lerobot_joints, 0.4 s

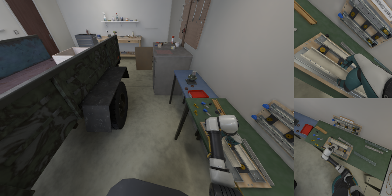R joints 22 13 87 -19 -101 70, 476 -399 88, -1 10 -99, 19 -98 -10, 36, tips 14 22 124, 23 73 125, 6 73 125, -10 43 56, -22 42 51. Torso joints 445. Base. Camera 76 13 698, 75 16 -64, 20 -98 0
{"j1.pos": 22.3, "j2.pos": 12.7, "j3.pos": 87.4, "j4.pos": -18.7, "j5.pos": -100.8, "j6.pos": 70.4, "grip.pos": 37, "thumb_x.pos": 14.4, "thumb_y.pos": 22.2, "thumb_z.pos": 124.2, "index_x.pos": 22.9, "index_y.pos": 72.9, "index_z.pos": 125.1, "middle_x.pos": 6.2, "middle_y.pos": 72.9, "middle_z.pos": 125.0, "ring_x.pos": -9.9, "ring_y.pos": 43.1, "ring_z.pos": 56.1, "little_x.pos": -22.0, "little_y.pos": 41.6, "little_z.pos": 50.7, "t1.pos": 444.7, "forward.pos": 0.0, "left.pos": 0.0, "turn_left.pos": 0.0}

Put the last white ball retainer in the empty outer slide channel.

{"j1.pos": 21.3, "j2.pos": 13.5, "j3.pos": 84.6, "j4.pos": -13.7, "j5.pos": -98.2, "j6.pos": 72.5, "grip.pos": 22, "thumb_x.pos": 18.4, "thumb_y.pos": 64.1, "thumb_z.pos": 106.2, "index_x.pos": 20.9, "index_y.pos": 50.0, "index_z.pos": 118.1, "middle_x.pos": 5.4, "middle_y.pos": 50.1, "middle_z.pos": 116.1, "ring_x.pos": -10.0, "ring_y.pos": 43.3, "ring_z.pos": 56.0, "little_x.pos": -21.7, "little_y.pos": 41.6, "little_z.pos": 50.6, "t1.pos": 444.7, "forward.pos": 0.0, "left.pos": 0.0, "turn_left.pos": 0.0}
